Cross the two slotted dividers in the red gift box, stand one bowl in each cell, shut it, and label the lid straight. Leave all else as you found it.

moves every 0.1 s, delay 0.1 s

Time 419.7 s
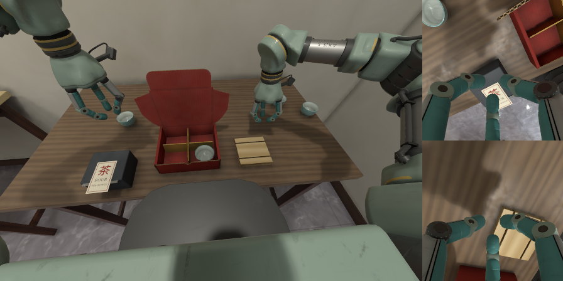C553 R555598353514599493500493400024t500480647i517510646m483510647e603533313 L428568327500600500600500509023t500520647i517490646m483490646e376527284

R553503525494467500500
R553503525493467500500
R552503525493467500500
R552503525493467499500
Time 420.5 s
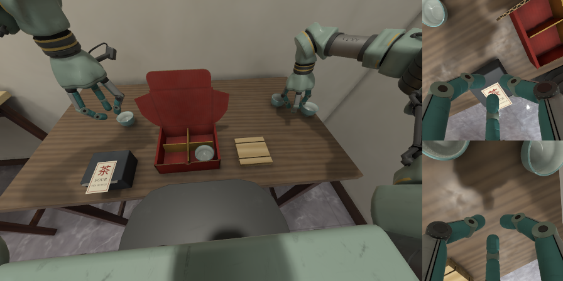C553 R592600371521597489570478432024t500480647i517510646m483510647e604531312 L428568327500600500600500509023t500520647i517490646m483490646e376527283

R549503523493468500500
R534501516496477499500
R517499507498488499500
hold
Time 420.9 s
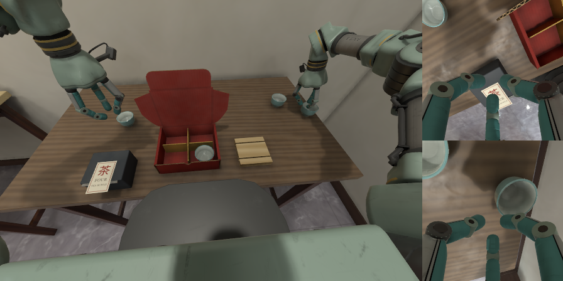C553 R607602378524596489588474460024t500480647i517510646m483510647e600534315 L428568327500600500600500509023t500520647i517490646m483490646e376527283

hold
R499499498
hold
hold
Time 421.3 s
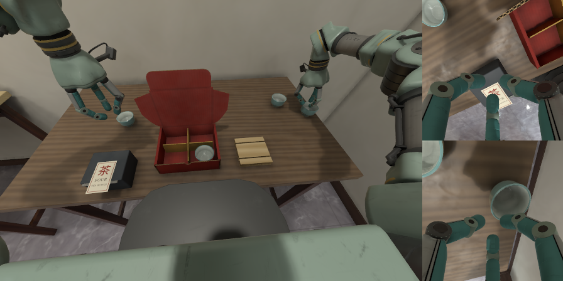C553 R607602379525596489588473462024t500480647i517510646m483510647e600534315 L428568327500600500600500509023t500520647i517490646m483490646e376527283

hold
R499499498
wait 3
R502508498
R504516498
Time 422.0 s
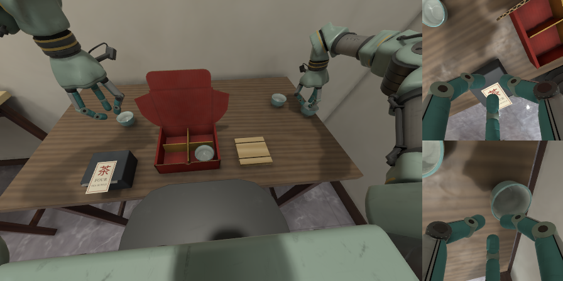C553 R607602379525596489588473462024t500480647i517510646m483510647e600534315 L428568327500600500600500509023t500520647i517490646m483490646e376527283

R505522497
R504518497
R503514497
R502509497
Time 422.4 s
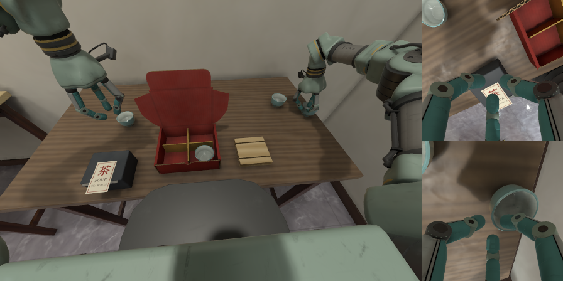C553 R609609378525596489588473462024t500480647i517510646m483510647e601538315 L428568327500600500600500509023t500520647i517490646m483490646e376527283

R502505497
R501503498t500504500i497498500m503498500
R501501498t500505500i496498500m504497500
R500501498t500505500m504497500
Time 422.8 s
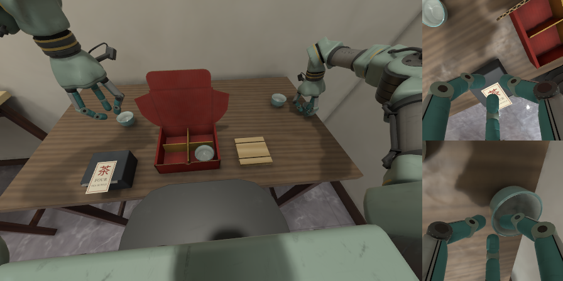C553 R609612378525596489588473462019t500483647i515509646m485509647e602539315 L428568327500600500600500509023t500520647i517490646m483490646e376527283

Rt500505500i496498500m504497500
Rt500505500i496498500m504497500
Rt500505500i496498500m505498500
Rt500505500i496498500m505498500
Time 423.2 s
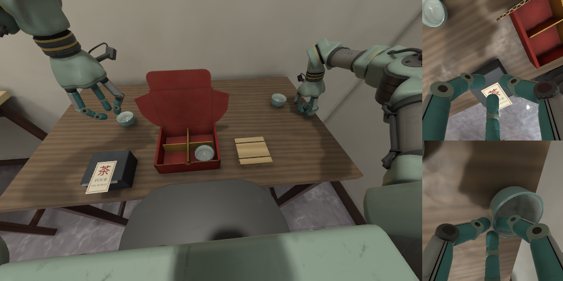C553 R609612378525596489588473462008t500489647i511506647m490506647e602540315 L428568327500600500600500509023t500520647i517490646m483490646e376527283

Rt500505500i496498500m505497500
Rt500505500i499500500m505497500
Rt500504498i495497497m505497497
Rt500511493i485490490m515491489
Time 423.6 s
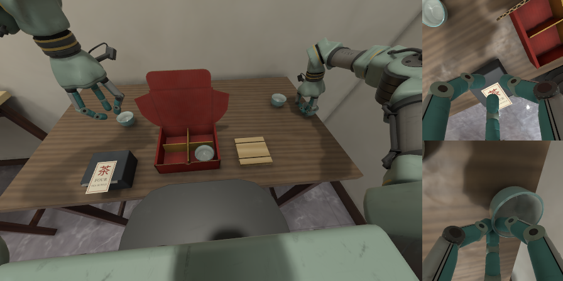C553 R609612378525596489588473462002t500493647i510506647m493504648e602540315 L428568327500600500600500509023t500520647i517490646m483490646e376527283

Rt500518488i476485482m523486481
Rt500520486i474485480m525485479
Rt500519487i475485481m524486480
hold
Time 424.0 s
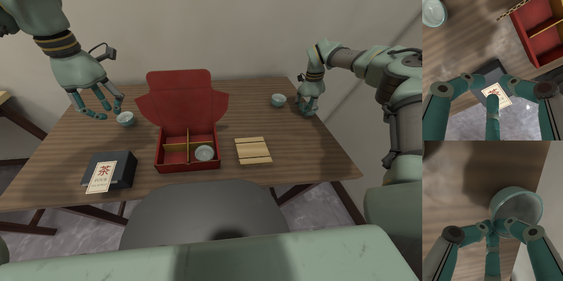C553 R609612378525596489588473462000t500495646i508505646m494503646e602540315 L428568327500600500600500509023t500520647i517490646m483490646e376527283

hold
R500494499
R499489499
R494478498500499500500
R487470494500496500500
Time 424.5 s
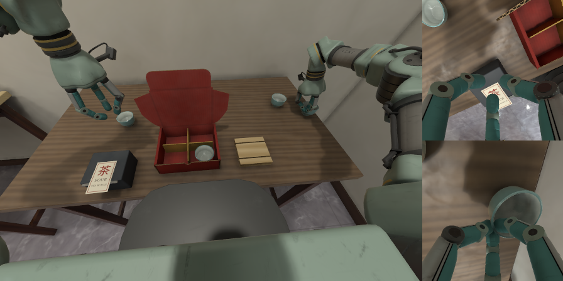C553 R609609378525596489588473462000t500495646i508505646m494503646e602538315 L428568327500600500600500509023t500520647i517490646m483490646e375527283

R476469483500488501500
R466473471499480502500
R459479461498474503500
R455481457497472503500
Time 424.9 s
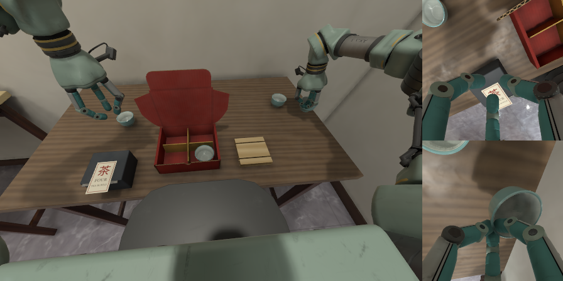C553 R599600371525597494595475480000t500495646i508505646m494503646e608529309 L428568327500600500600500509023t500520647i517490646m483490646e376527283

R454482456497471503500
R453482456497470503500i476485481
R453482456498470504500
R453482456497470504500
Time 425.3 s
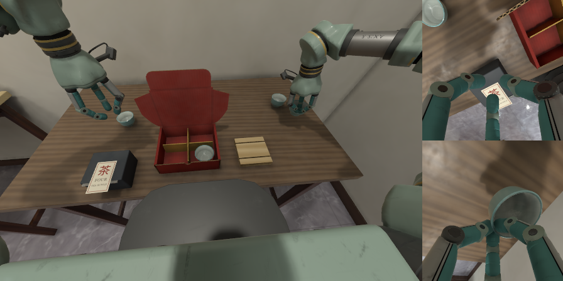C553 R583594356523597499596478515000t500495646i508505646m494503646e613523302 L428568327500600500600500509023t500520647i517490646m483490646e376527284

R453482456497471504500
R454482456497471504500
R453483457498471504500
R453483458498470504500
